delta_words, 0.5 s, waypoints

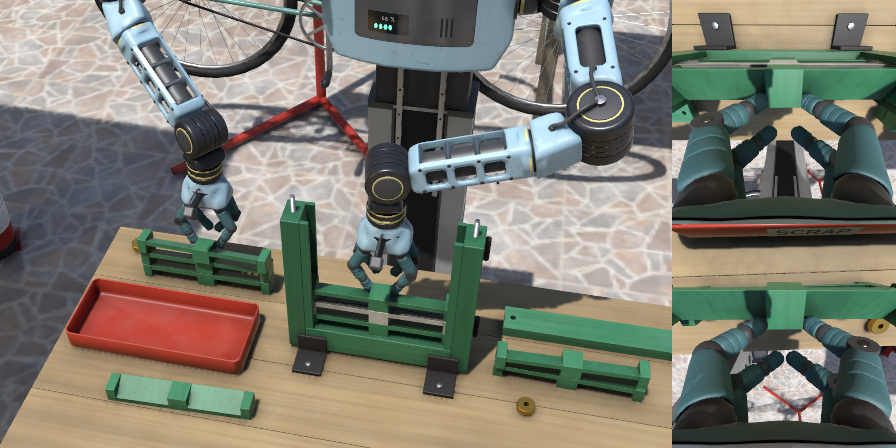R -242 1137 1159, -4 100 -4, -97 -3 23, 33, tips 19 -23 131, 19 26 131, -19 10 127, -19 -8 127. L 61 1075 990, 0 100 0, -98 0 22, 27, tips 19 22 130, 19 -22 130, -19 -15 129, -19 15 129. Base. Camera 1987, -1 69 72, 100 2 0

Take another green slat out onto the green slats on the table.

R up 12 open 9t500494500i500504499m500519504r500480504 L up 1 close 17t500476491i500534483m500526487r500474487 B500500500
